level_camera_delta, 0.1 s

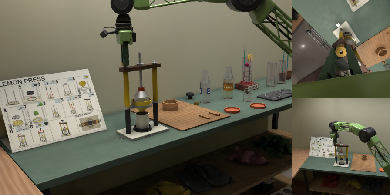R -91 233 1400, 0 100 0, -22 0 98, 26. Base. Camera 536, -1 25 97, 100 3 0

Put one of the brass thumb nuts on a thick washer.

R499500500500541501490
